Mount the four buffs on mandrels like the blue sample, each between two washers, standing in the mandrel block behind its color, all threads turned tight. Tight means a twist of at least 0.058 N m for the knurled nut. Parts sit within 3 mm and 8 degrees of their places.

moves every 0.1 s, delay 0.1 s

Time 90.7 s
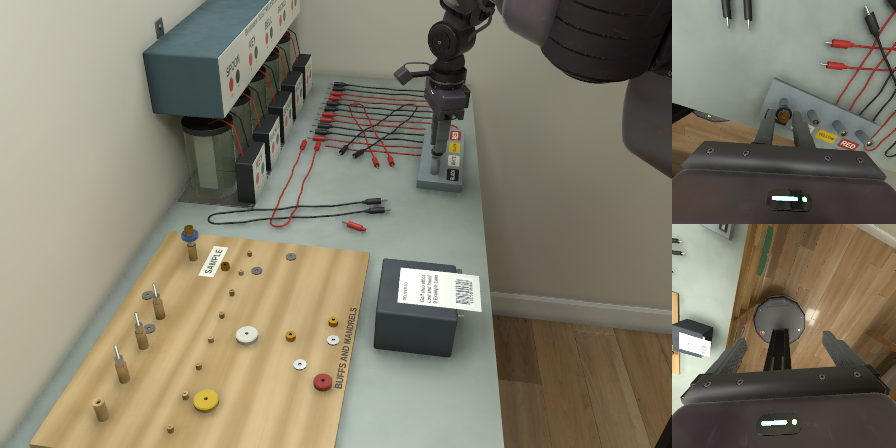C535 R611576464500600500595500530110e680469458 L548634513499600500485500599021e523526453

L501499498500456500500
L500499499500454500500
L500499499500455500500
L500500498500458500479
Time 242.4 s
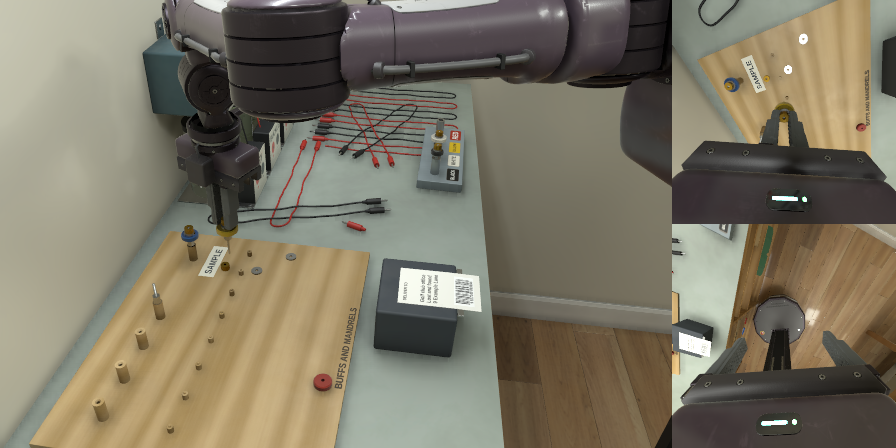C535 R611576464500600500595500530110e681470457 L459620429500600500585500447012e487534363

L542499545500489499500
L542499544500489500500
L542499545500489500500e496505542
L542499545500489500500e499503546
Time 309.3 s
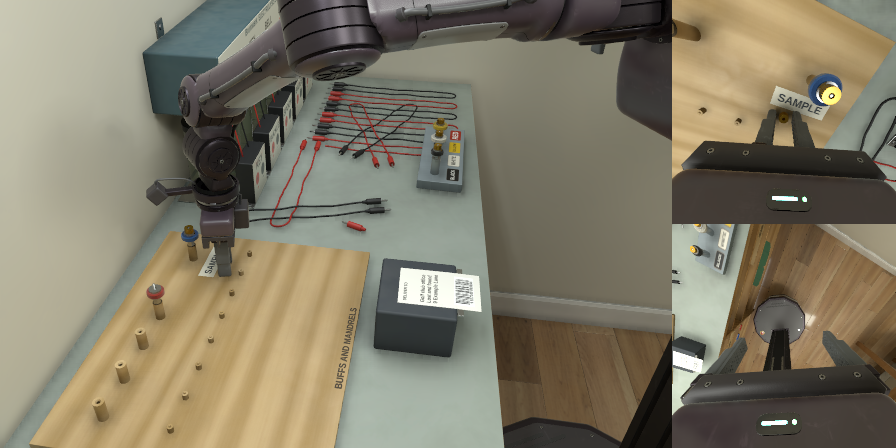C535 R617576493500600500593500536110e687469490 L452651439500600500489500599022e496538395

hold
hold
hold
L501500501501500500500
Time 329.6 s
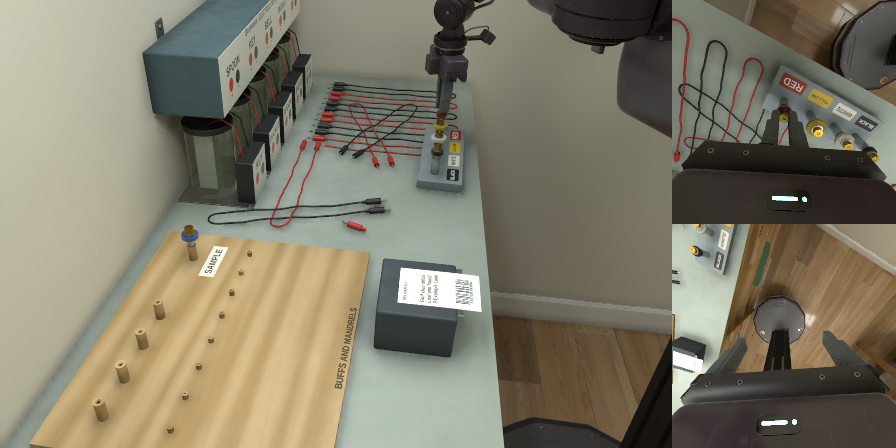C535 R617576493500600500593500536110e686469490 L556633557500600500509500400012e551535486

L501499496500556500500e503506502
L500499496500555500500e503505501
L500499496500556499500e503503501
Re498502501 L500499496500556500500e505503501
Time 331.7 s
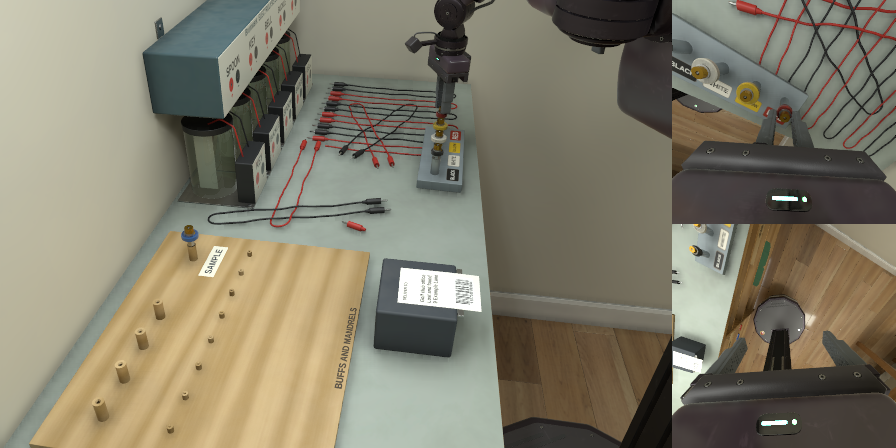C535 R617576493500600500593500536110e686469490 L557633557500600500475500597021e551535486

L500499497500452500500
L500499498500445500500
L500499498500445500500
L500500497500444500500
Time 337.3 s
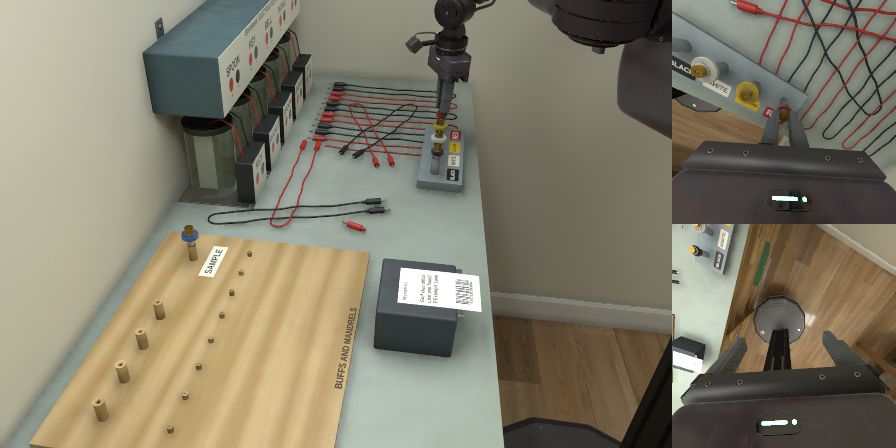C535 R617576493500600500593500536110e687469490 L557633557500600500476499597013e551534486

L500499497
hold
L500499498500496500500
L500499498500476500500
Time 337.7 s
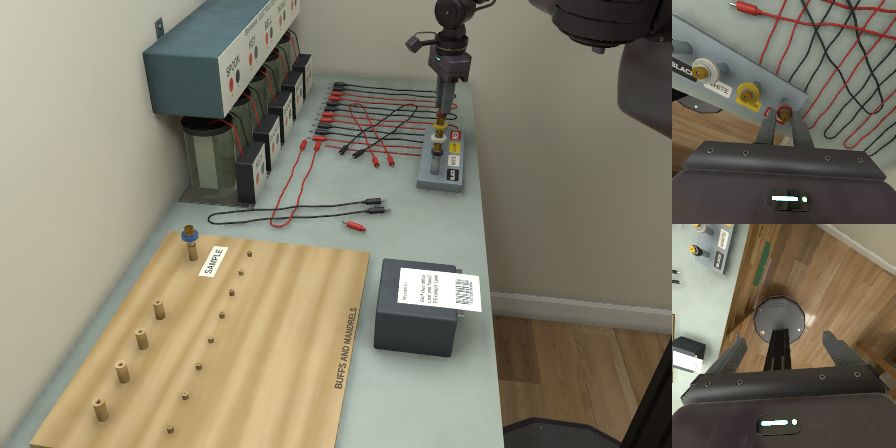C535 R617576493500600500593500536110e687469490 L557633557500600500475500597022e551534486

L500499498500454500500
L499499498500445500500
L499499497500444500500
L500499497500444500500
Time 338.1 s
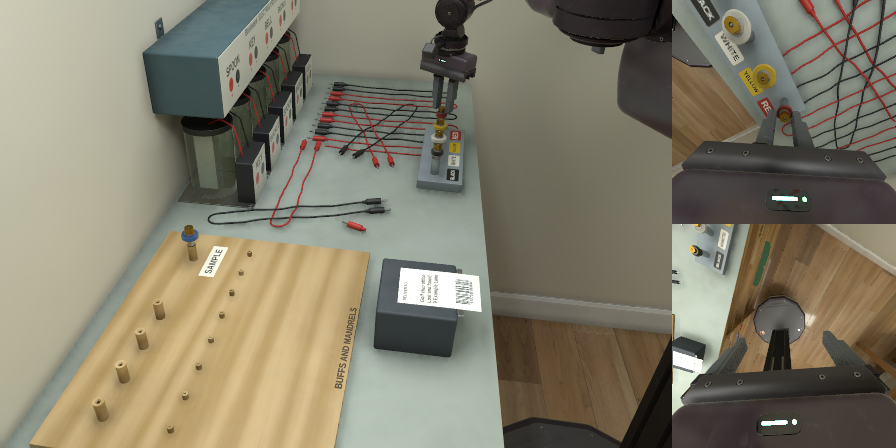C535 R617576493500600500593500536110e687469490 L557633557500600500420500560022e551538486

L500499497500444500500
L500499497500445500500
L500499497500444500500e507506501
L500499497500444500500e505502501
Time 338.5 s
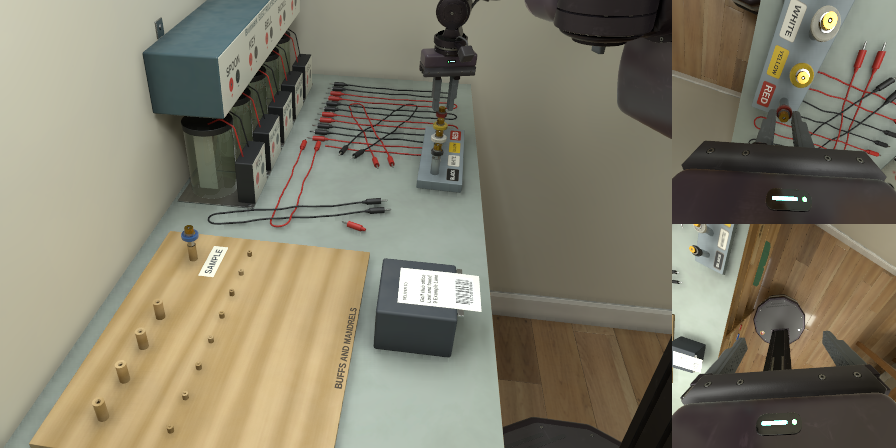C535 R617576493500600500593500536110e687469490 L556633557500600500402500478022e553542486

L500499497500445500500e504501500
L500499497500444500500e504501500
L500499497500444500500
L500499497500444500500e504502501
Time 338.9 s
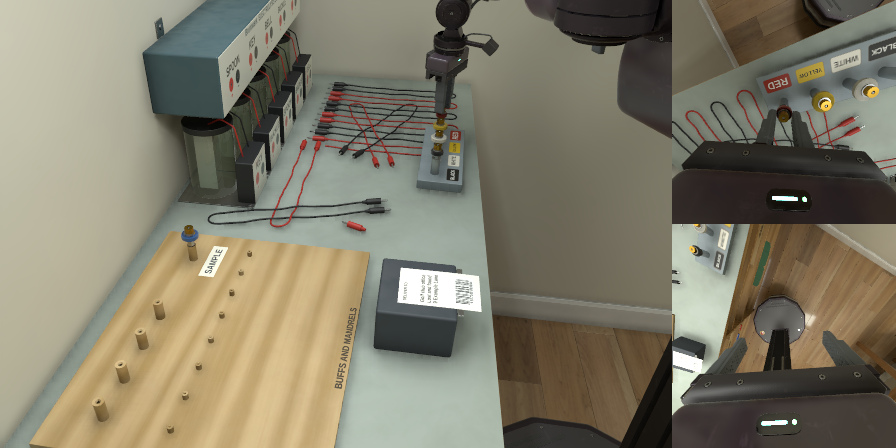C535 R617576493500600500593500536110e687469490 L556633557500600500453500412022e553542486

L501499496500444500500
L500498496500444500500e503502501
L500499495499444500500e506500501
L500499497500444500500e504501501
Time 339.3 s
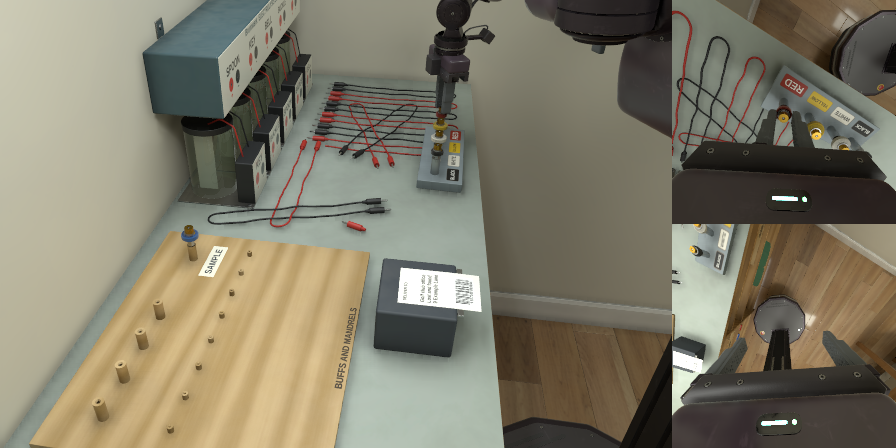C535 R617576493500600500593500536110e686469490 L557633557500600500537500407022e552543486

L500499497500444500500e504502501
L500499496500444500500
L500499497500444500500e505502501
L499500496500443500500e503500501
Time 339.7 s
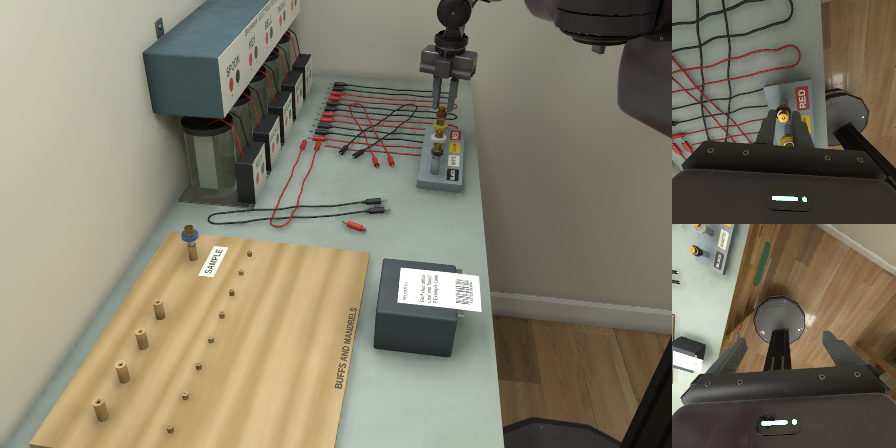C535 R617576493500600500593500536110e686469490 L557633557500600500594500467022e553543486

L500498497500443500500e504501501
L500498497500444500500
L500499497500448500478
L501500496500468500500
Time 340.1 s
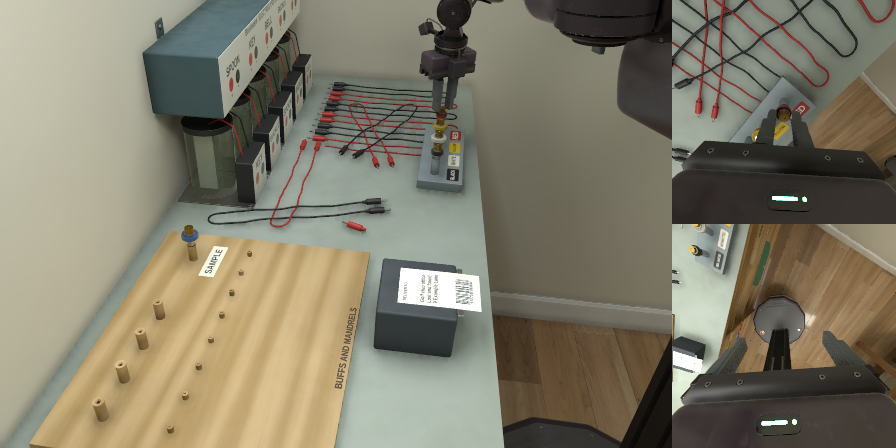C535 R617576493500600500593500536110e687469490 L556633557500600500586500550022e553543486

hold
hold
hold
hold
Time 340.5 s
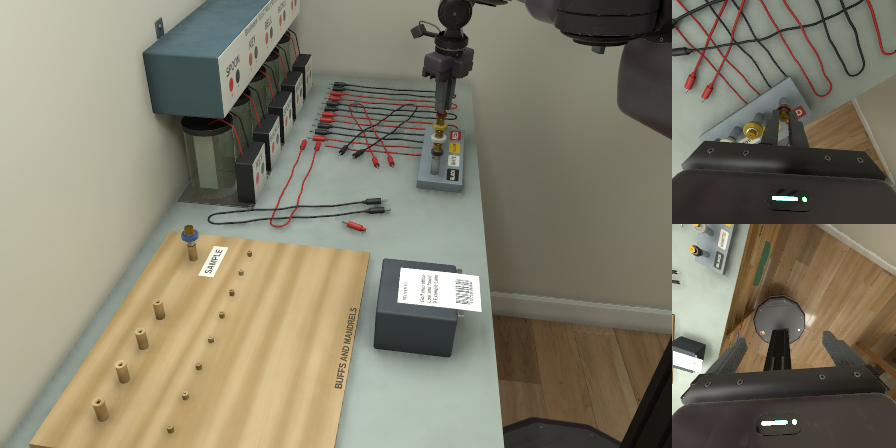C535 R617576493500600500593500536110e687469490 L557633557500600500576500565012e554544486

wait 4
L499498496
hold
L500498496500499500500
hold
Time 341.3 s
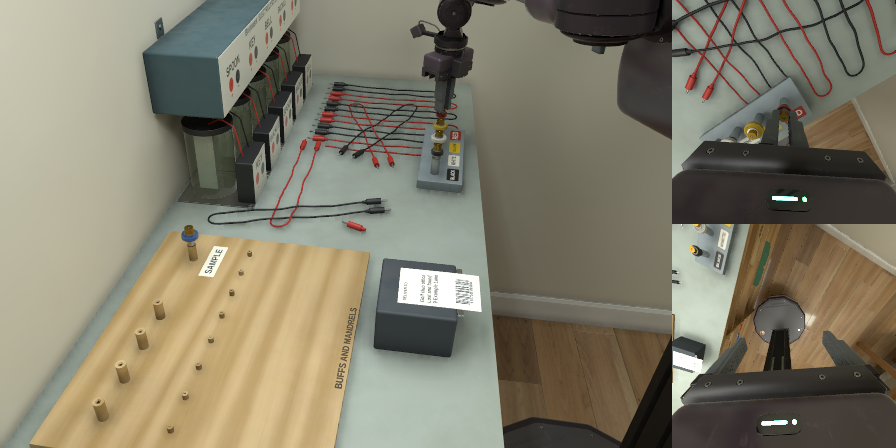C535 R617576493500600500593500536110e687469490 L556633557500600500576500565012e553544486

hold
L500499496500524500500e500494499
L500499496500548500500
L500499496500556500500
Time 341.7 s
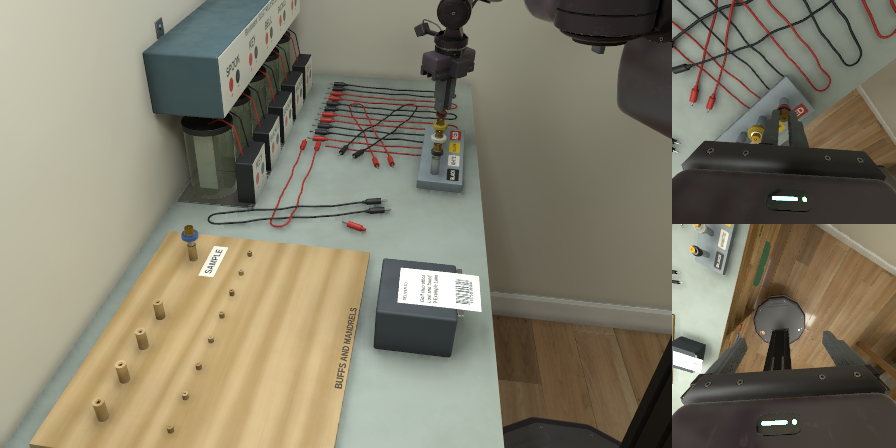C535 R617576493500600500593500536110e687469490 L557633557500600500590500544012e553543486

L500499496500556500500
L500498496500555500500
L500498497500555500500
L500499497500556500500
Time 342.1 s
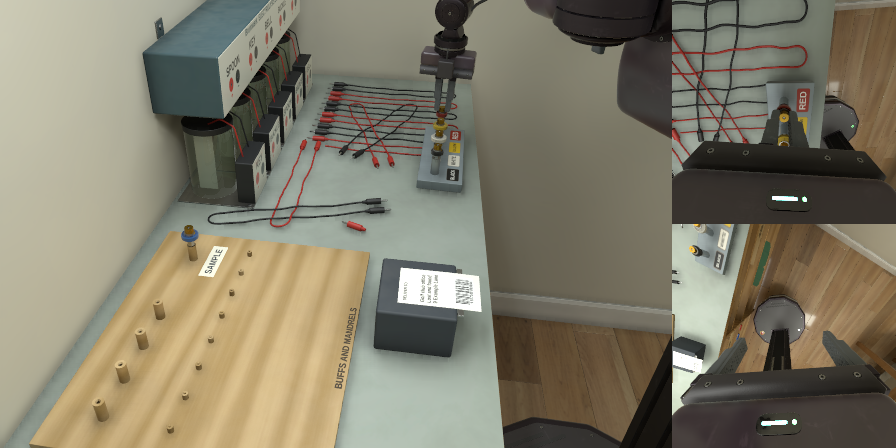C535 R617576493500600500593500536110e686469490 L556633557500600500587500451012e550538486

L501499497500556500500
L501499496500556500500e504500501
L501499496500556500500e503503501
L501499496500556500500e504503502
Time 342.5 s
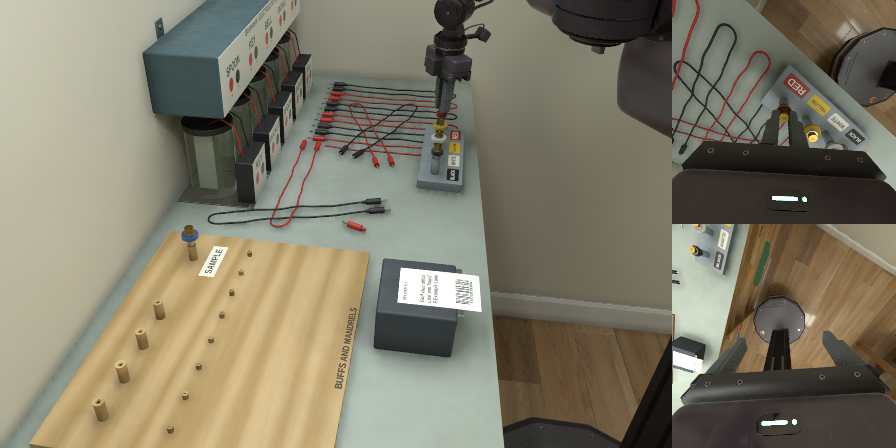C535 R617576493500600500593500536110e686469490 L556633557500600500530500405012e550535486

L501499496500556500500e505504502
Re498502501 L501499496499556500500e506504501
L501499496499556500500e506504501
L501499496499556500500e505504502
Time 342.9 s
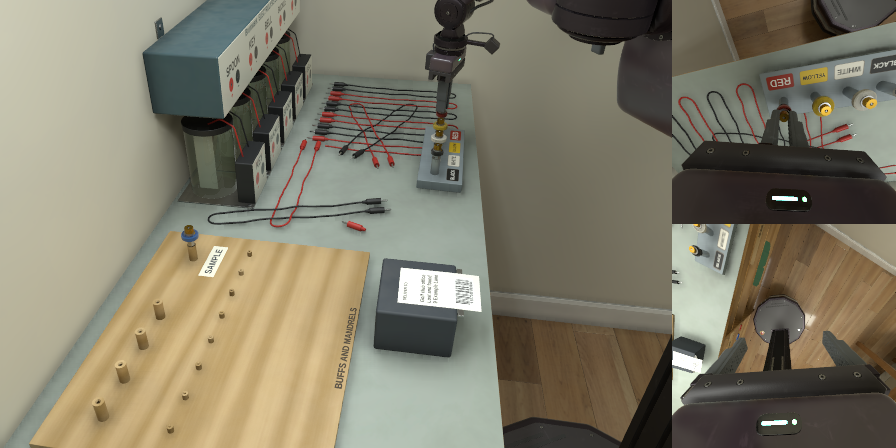C535 R617576493500600500593500536110e686469490 L556633557500600500447500415012e550535486

Re497499502 L501499496500556500500e504504501
L501499496500556500500e504503501
L500499496499555499500e506503501
L500499496499556500500e505505501
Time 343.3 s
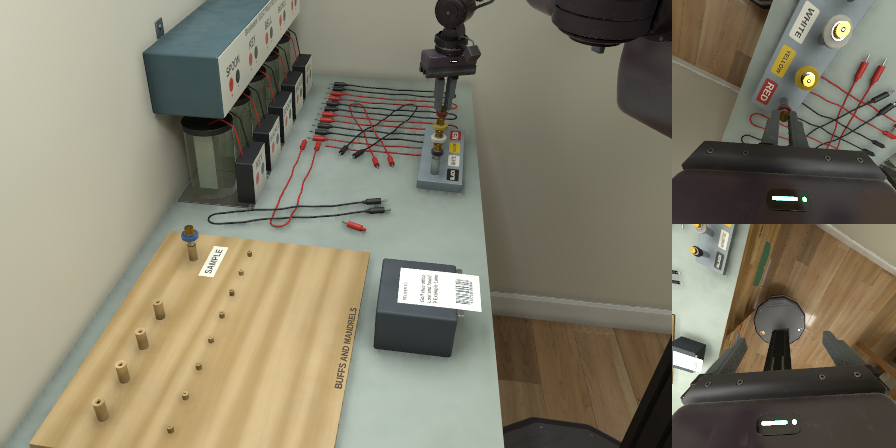C535 R617576493500600500593500536110e687469490 L556633557500600500401500485012e550535486

Re497499502 L500499496500556500500e504504501
L500499496500556500500e503503501
L500499496500556499500e503504501
L500499496500555499500e503505501
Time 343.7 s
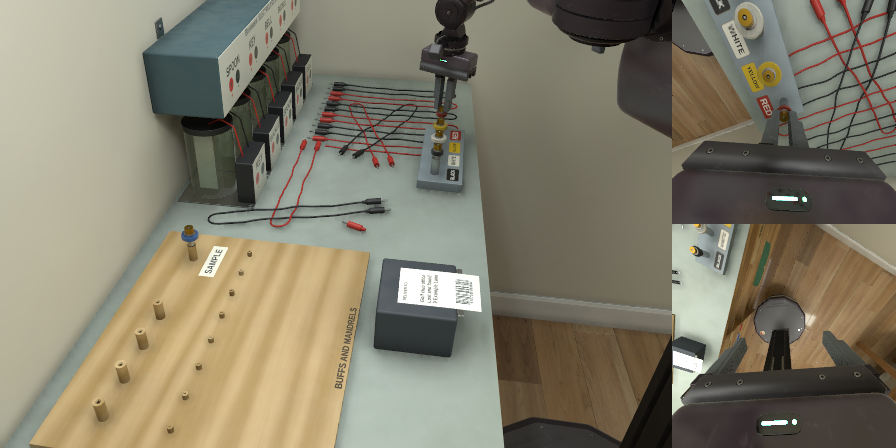C535 R617576493500600500593500536110e687469490 L556633557499600500425499566012e550535486

L500499496500551500510e504501502
Re499503500 L501499496499532500509e506499502
L501499496499511500500
L500499497
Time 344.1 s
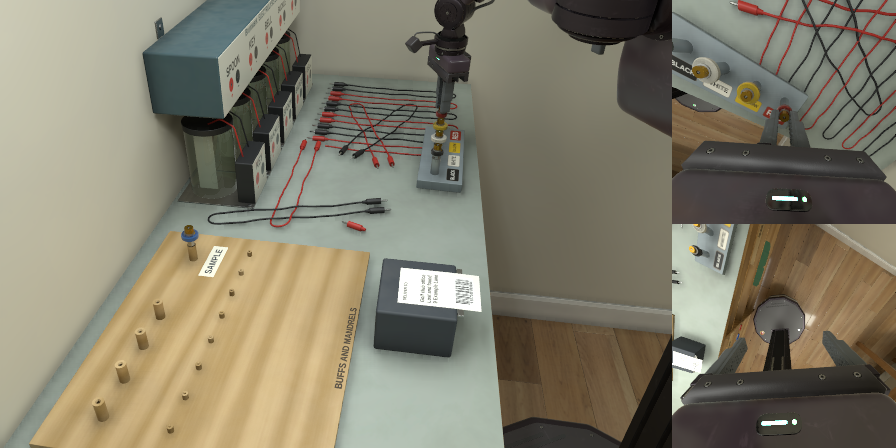C535 R617576493500600500593500536110e686469490 L557633557500600500476500597021e550534486

L499498498500496500500
L500500498500476500500
L500500498500454500500
L500500498500445500500
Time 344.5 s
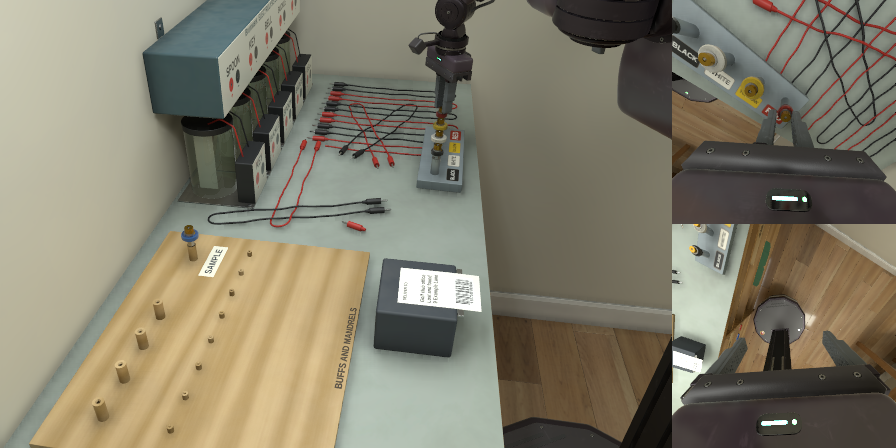C535 R617576493500600500593500536110e687469490 L557633557500600500452500588021e551535486

L500499498500444500500
L500499497500444500500
L500499497500444500500
L499499496500444500500
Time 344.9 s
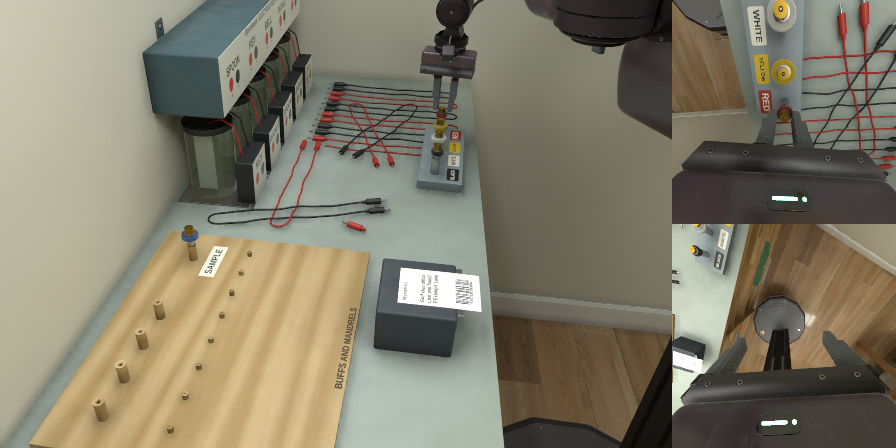C535 R617576493500600500593500536110e687469490 L557633557500600500402500520021e552540486

L499499496500445500500e503503500
L499500496500444500500e502500501
L500498498500444500500e506501501
L501499497500444500500
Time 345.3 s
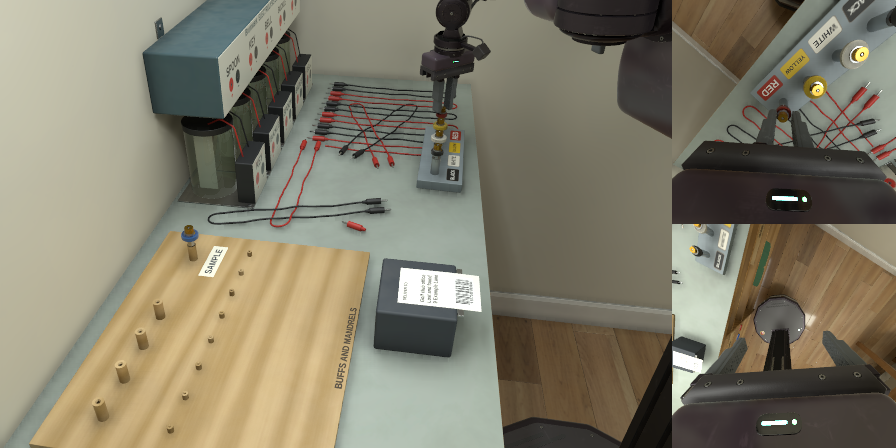C535 R617576493500600500593500536110e686469490 L556633557500600500421500439021e552542486

L501499497500444500500e504502501
L500499496500444500500
L499498497500444500500e504501502
L500500496500444500500e505501501
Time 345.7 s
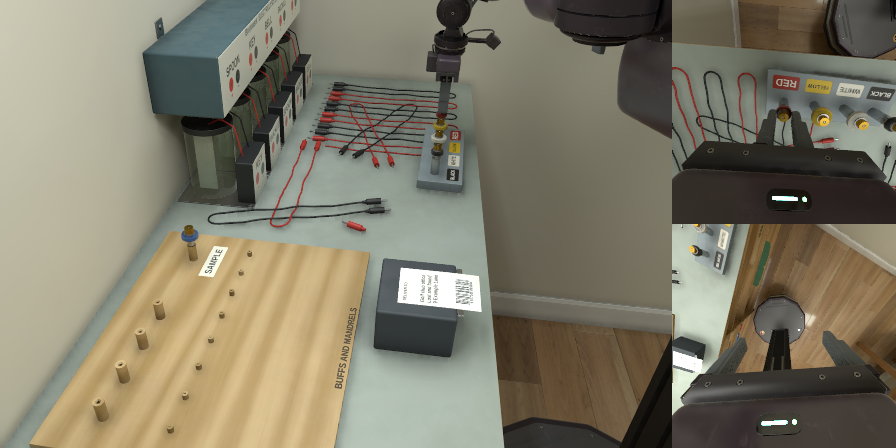C535 R617576493500600500593500536110e687469490 L557633557500600500495500400021e552542486

L501498497500444500500e505501501
L500499496499443500500e506500501
L500499497500444500500e504502501
L500498497500444500500e505503501
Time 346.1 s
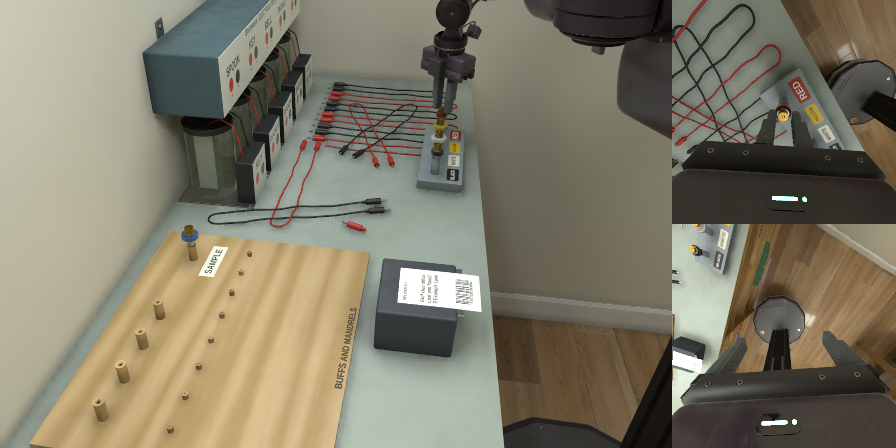C535 R617576493500600500593500536110e687469490 L557633557500600500579500439021e552542486

L499499496500444500500
L500499497500444500500e506503501
L500499497500444500500e506501501
L501499497500444500500
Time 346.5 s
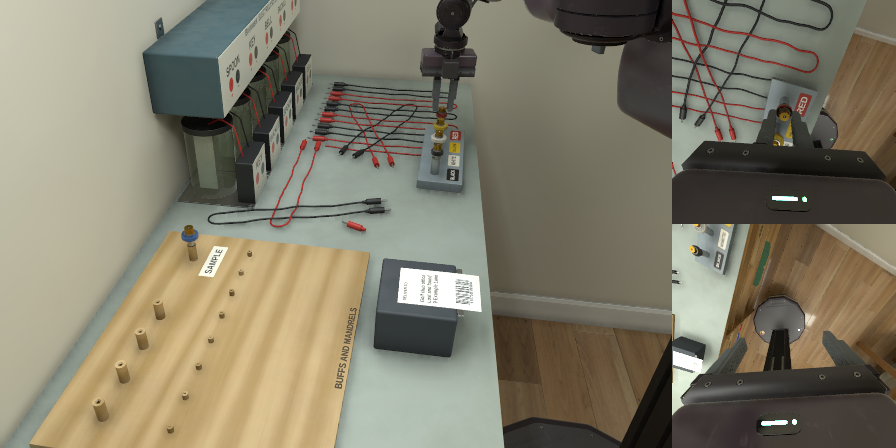C535 R617576493500600500593500536110e687469490 L556633557500600500600500510021e552543486

L500499497500448500479
L500499496500468500500
L501499496500489500500
L500499496
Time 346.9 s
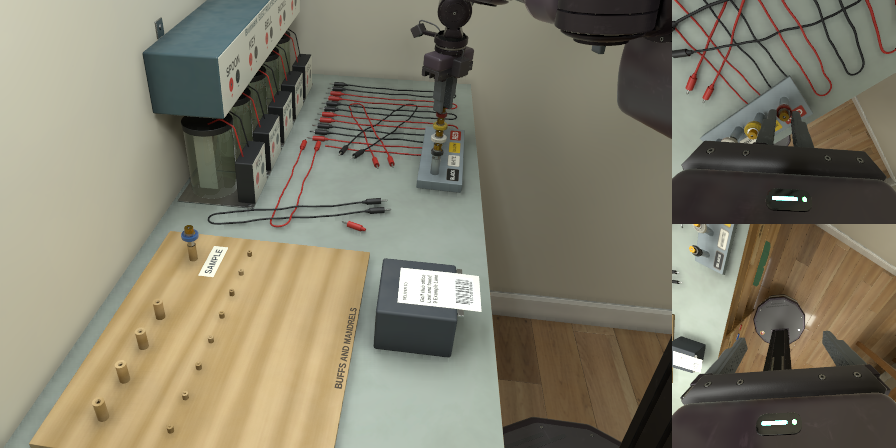C535 R617576493500600500593500536110e686469490 L557633557500600500576500565019e554544486

hold
hold
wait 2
L500502497501524500500
L500504497501548500500e498497500
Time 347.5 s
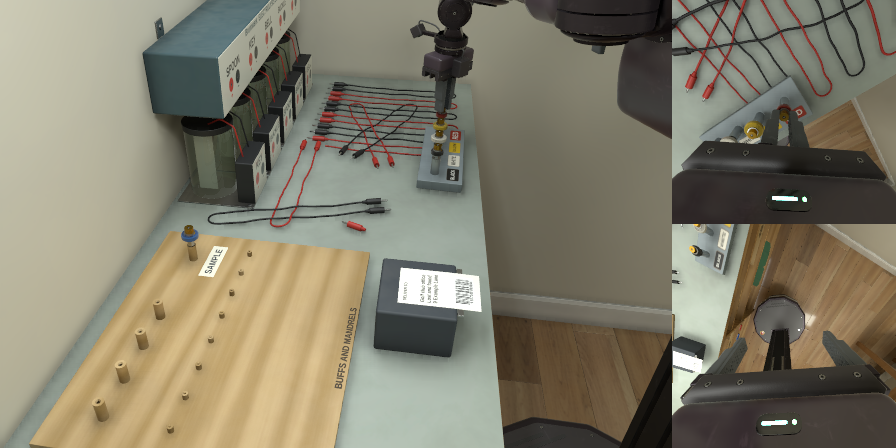C535 R617576493500600500593500536110e686469490 L557633557500600500579500561013e553544486

L500505497500556500500e502493501
L500505496500556500500e501495501
L500505496499556500500e502494501
L500505497499557500500e503493501
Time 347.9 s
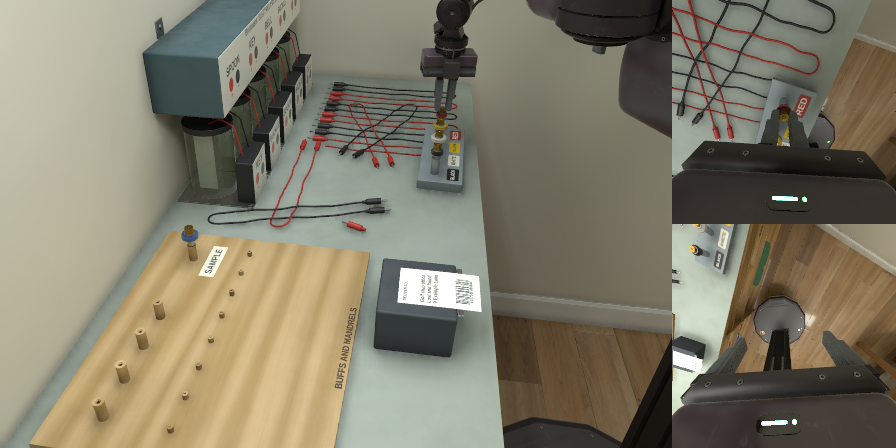C535 R617576493500600500593500536110e686469490 L557633557500600501600500493013e552541486

L500505496500557500500e500494502
L500505496500557500500e501498500
L500505496500557500500e503501502
L500505496499557500500e505503501
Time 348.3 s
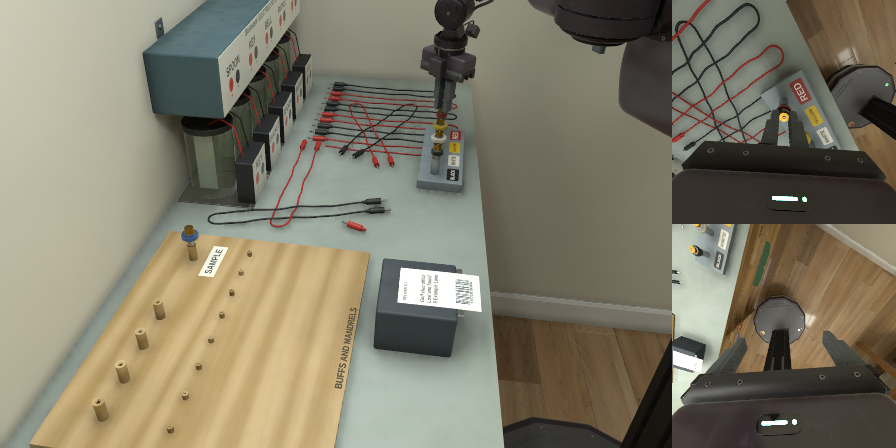C535 R617576493500600500593500536110e686469490 L556633557500600501560500420013e551536486

L500505496499557500500e505504501
L501505496500557500500e503506500
L501505496500557500500e503506500
L500504496500557500500e502505500
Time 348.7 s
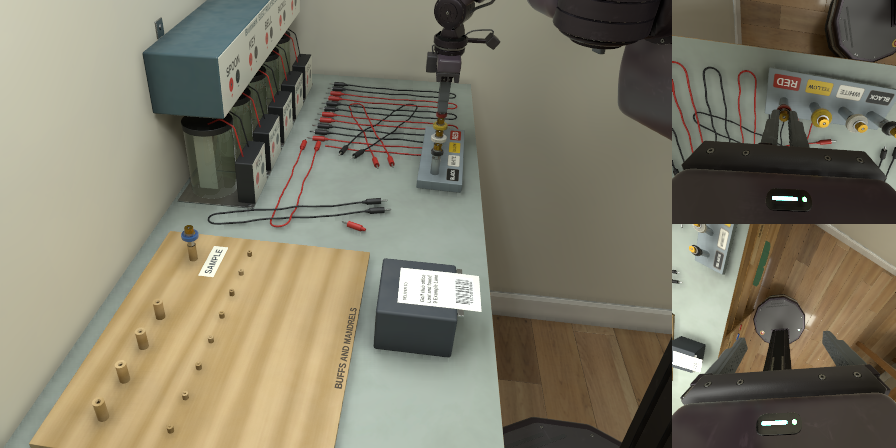C535 R617576493500600500593500536110e687469490 L556633557500600500478500403013e551536486

L500504496500557500500e502506500
L500504496499557500500e505504501
L500504496499557500500e506504501
L500504496500557500500e503507500
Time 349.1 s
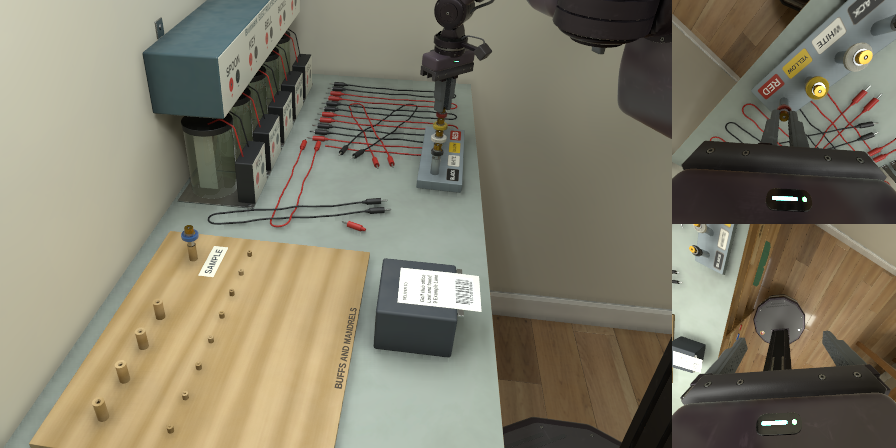C535 R617576493500600500593500536110e687469490 L556633557500600500411500454013e551536486

L500504496500557500500e502506500
L500504496500557500500e502505501
L500504496499557500500e504503501
Re498500501 L500504496499557500500e504505501
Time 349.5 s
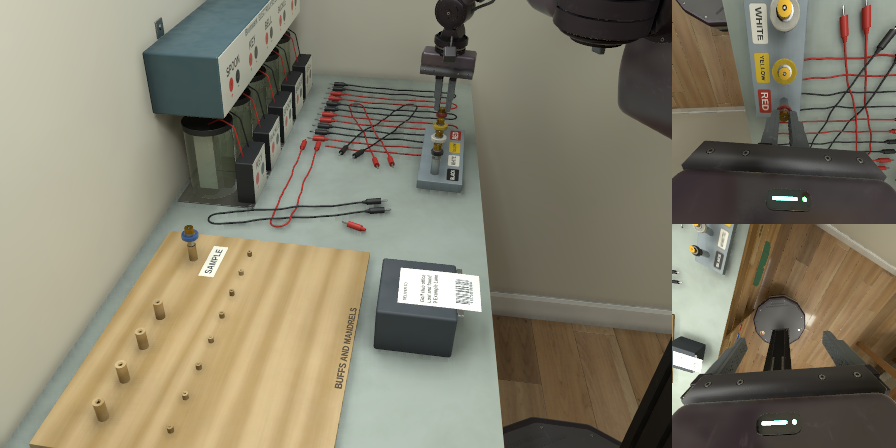C535 R617576493500600500593500536110e686469490 L556633557500600501407499538013e551536486

L500504496500557500500e502507500
L500504496499553500500e504504501
Re498501502 L500503495499536500500e504502501
L500502495499520500500
